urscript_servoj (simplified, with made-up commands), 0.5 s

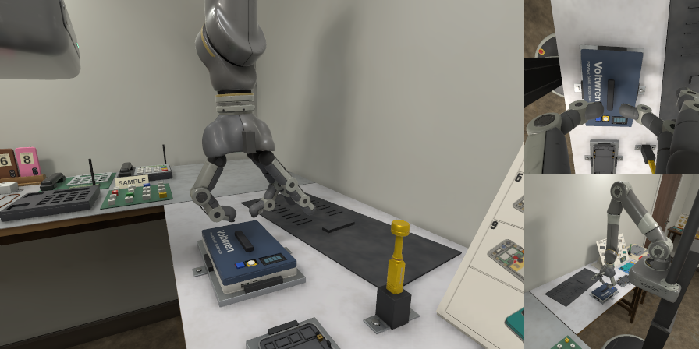R joints -2 44 -2 141 -14 -7 26, 371 3 87, 2 1 -100, 99 -13 2, 23, tips 0 -24 158, 30 111 168, 0 22 160, -30 115 165. Torso joints 972. Camera 184 -407 270, 47 85 -24, 87 -49 -3
servoj([-0.0343, 0.7674, -0.0303, 2.4551, -0.2391, -0.1250, 0.4481])
rq_move(216)
set_thumb([0.000, -0.024, 0.158])
set_index([0.030, 0.111, 0.168])
set_middle([0.000, 0.022, 0.160])
set_ring([-0.030, 0.115, 0.165])
set_torso([0.972])

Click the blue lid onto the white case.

servoj([0.0332, 0.5562, 0.0777, 2.4383, -0.2944, 0.1520, 0.3825])
rq_move(214)
set_thumb([0.000, -0.025, 0.158])
set_index([0.030, 0.124, 0.157])
set_middle([0.000, 0.023, 0.160])
set_ring([-0.030, 0.124, 0.157])
